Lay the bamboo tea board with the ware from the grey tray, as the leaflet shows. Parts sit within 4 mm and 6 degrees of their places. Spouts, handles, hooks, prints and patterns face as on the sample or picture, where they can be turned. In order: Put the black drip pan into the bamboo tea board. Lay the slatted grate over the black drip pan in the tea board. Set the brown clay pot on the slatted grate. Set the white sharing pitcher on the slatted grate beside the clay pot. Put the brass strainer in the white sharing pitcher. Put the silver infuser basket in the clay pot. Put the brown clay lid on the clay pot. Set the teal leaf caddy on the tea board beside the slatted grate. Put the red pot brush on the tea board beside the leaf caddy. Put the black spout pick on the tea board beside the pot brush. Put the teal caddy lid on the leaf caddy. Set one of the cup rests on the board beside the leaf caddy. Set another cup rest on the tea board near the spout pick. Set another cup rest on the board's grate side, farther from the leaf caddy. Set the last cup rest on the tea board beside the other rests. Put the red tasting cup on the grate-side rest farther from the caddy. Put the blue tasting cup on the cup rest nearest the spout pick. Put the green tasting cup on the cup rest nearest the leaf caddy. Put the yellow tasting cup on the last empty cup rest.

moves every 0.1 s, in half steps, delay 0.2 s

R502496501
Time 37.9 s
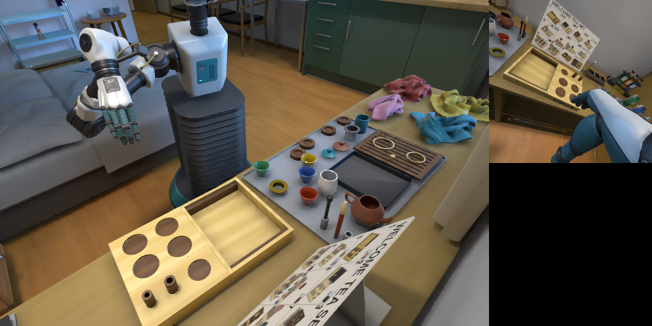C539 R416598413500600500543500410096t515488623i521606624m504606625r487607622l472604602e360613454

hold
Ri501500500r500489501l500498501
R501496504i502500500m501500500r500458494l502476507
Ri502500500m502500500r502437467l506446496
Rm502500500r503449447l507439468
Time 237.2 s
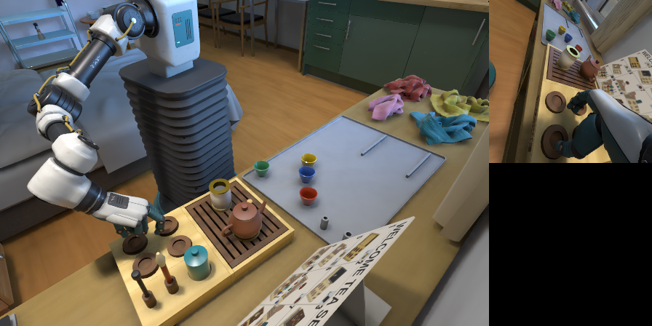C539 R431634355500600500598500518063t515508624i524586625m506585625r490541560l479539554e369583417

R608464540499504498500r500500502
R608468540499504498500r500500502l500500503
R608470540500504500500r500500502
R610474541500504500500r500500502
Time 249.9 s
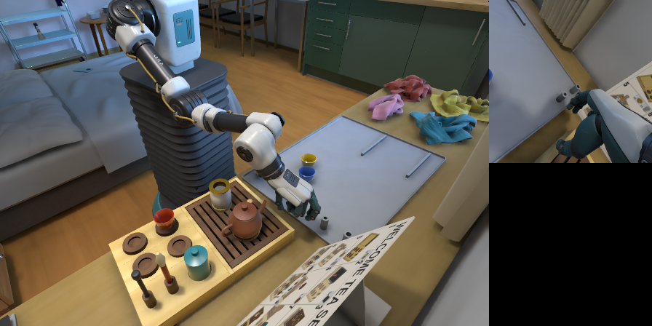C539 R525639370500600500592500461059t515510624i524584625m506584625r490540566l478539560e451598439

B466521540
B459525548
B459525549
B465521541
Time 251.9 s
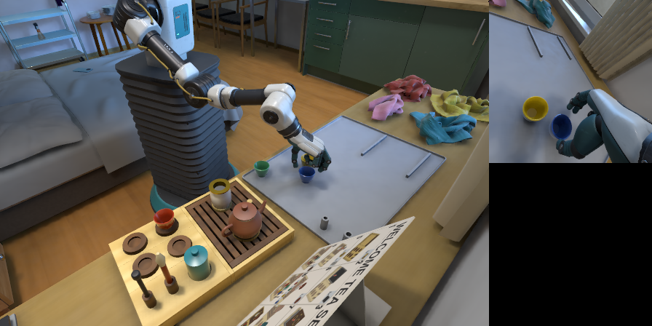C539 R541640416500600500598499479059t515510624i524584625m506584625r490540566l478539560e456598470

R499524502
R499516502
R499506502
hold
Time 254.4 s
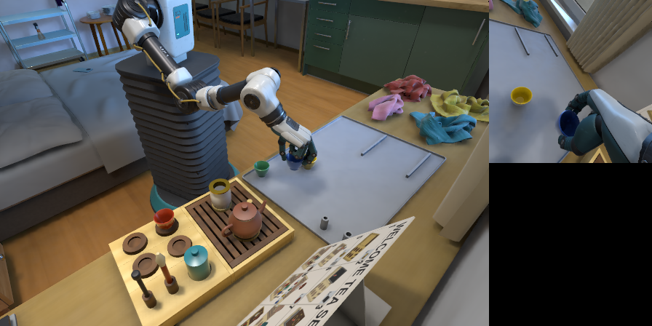C539 R527623405500600500596500471042t515518625i524574625m507575626r490541558l479539553e449600463

R406466434501512502500r499501499l500501499
R406472434500514500500
R406478432500514500500
R404482432500514500500r500501499l500501499
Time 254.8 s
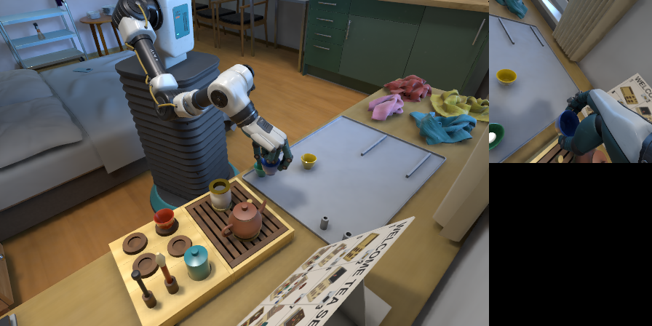C539 R508616391500600500593500463042t515518625i524574625m507575626r490541557l479540552e436601451

R404486432500512500500
R404490432500512500500
R403494430500514500500
R404498432500514500500
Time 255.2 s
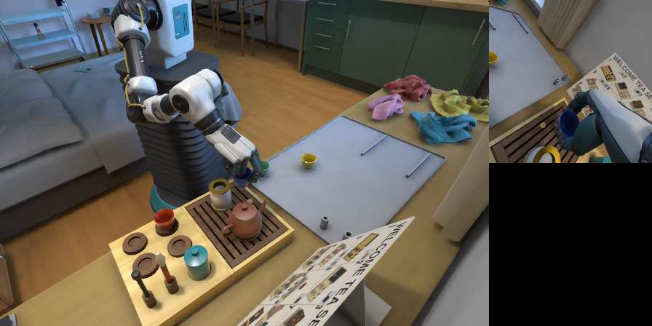C539 R489614377500600500589500455042t515518625i524574625m507575626r490542556l478541551e418598441

R404500432500514500500
R404504432500514500500
R404508432500514500500
R404514432498514501500
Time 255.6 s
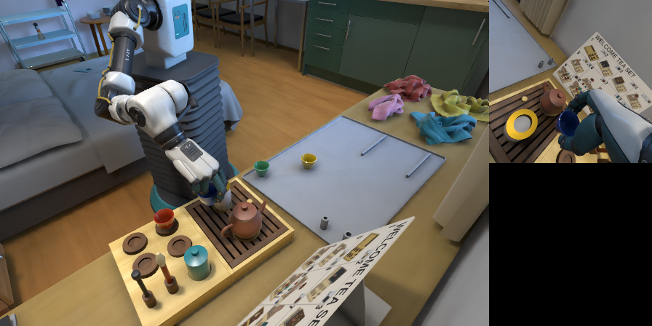C539 R469614363500600500584500446042t515518624i524574625m507575626r490542556l478541551e400591433

R406522432498514501500
R406528434498514501500
R411538439500512500500
R419550445500510500500
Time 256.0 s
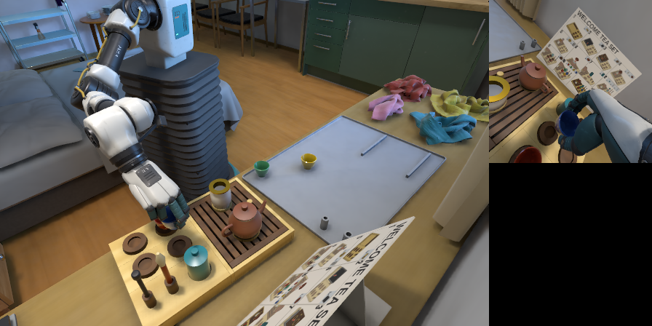C539 R450619348500600500579500438042t515518624i524574625m507575626r490542556l478541551e389583430

R439556458498508501500
R463554477498506501500
R484538494
R494516502
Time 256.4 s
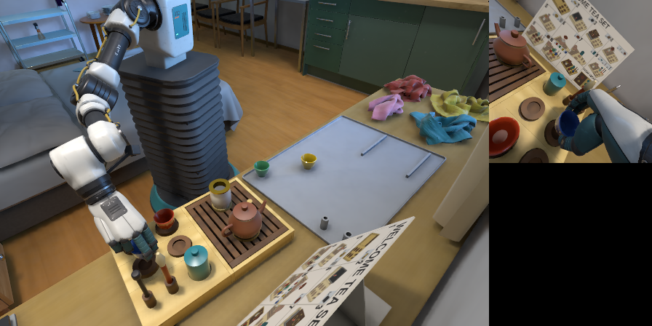C539 R435629338500600500574500433042t515518624i524574625m507575626r490542556l478541551e390581429

hold
hold
hold
hold
R500494506
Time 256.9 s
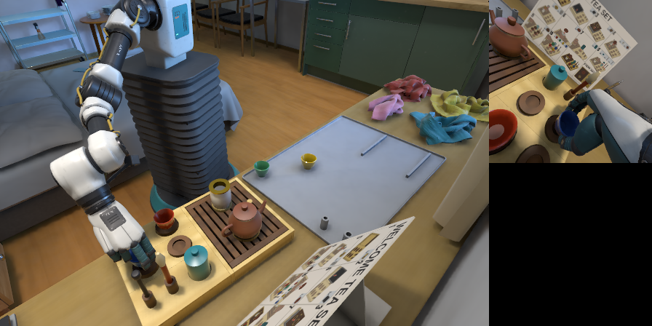C539 R434633337500600500574500433042t515518624i524574625m507575626r490542556l478541551e392582429

hold
R498494507
R498494507
hold
hold
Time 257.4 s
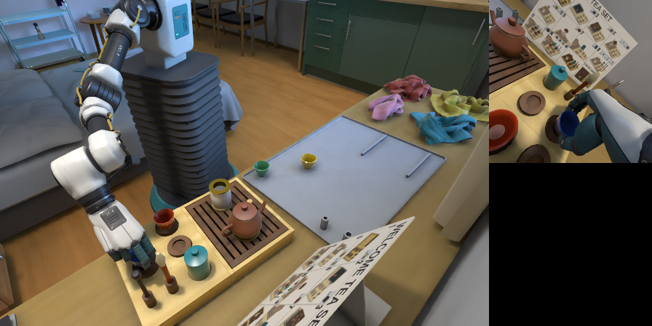C539 R434633337500600500574500433042t515518624i524574625m507575626r490542556l478541551e392582429

hold
R499502504
R501508502499500498500
R501512502
R499510504
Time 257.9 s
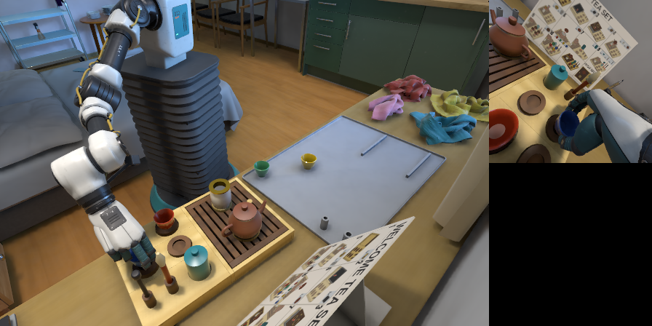C539 R434634337500600500574500433042t515518624i524574625m507575626r490542556l478541551e392582429

R497506505
R499502504
R499498504
hold
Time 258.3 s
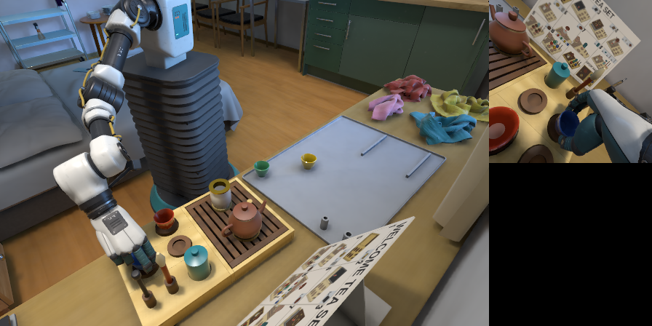C539 R434637337501600500574499433042t515518624i524574625m507575626r490542556l478541551e393583429

hold
Rt501506499i500497500m500497499
Rt500499500i500499500m500499500
Rt500498500i500502500m500502500
Rt500496500i500504500m500504500
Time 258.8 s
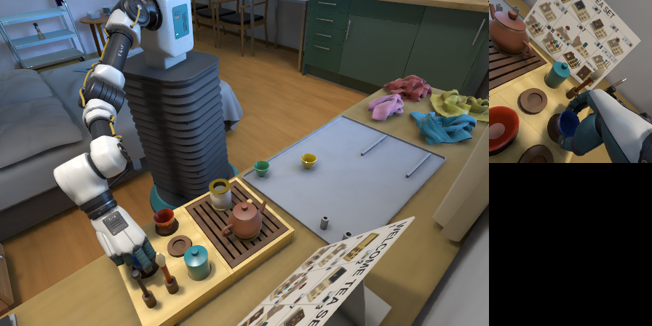C539 R434637337501600500574499433042t515517624i524574625m507575626r490542556l478541551e394583429

Rt500492500i500510500m500510500r500499502l500499501
Rt500494500i500508500m500508500r500497503l501497503
Rm500504500r500498506l501498505
Ri499501500r500499504
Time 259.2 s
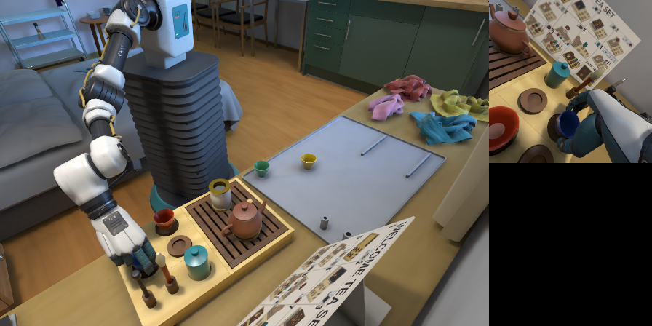C539 R434637337501600500574499433052t515513624i524579626m507580626r490542556l478541551e394583429

Rt500501500r500500503
Rr500500502l500501503
R500486506r500500502
R500470506r500500502l500500502
R509452518498494501500r500500502l500500501
